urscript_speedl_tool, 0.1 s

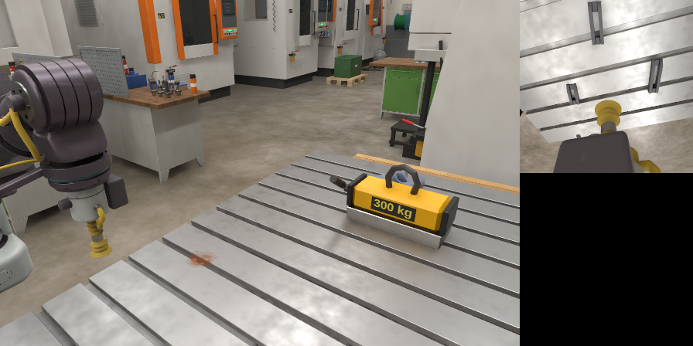R -204 263 361, 1 100 -1, 78 -1 -63, 40. Camera 568, -1 41 91, 100 3 0

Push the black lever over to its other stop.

speedl(in_tool([0.000, 0.000, -0.001, 0.00, 0.00, 0.00]), a=5)
rq_move(0)
